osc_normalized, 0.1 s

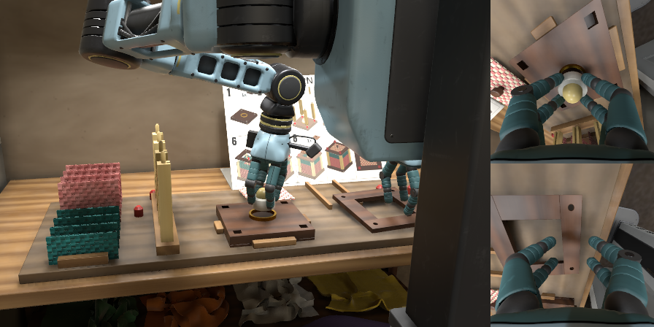R 350 -114 69, 2 0 -100, -98 -19 -2, 46, tips 19 -31 131, 19 31 131, -19 31 131, -19 -31 131. L 384 166 82, 6 12 -99, -90 44 0, 23, tips 19 20 130, 19 -19 130, -19 -19 130, -19 20 130. Base. Camera -502 333 414, 95 -14 -28, -15 -99 0

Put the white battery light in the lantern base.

[0.000, 0.000, 0.000, 0.000, 0.000, 0.000, 0.18, 0.000, 0.000, 0.000, 0.000, 0.000, 0.000, 0.000, 0.000, 0.000, 0.000, 0.000, 0.000, 0.004, 0.004, -0.012, -0.020, -0.002, 0.000, 0.86, 0.000, 0.000, 0.000, 0.000, 0.000, 0.000, 0.000, 0.000, 0.000, 0.000, 0.000, 0.000, 0.000, 0.000, 0.000]
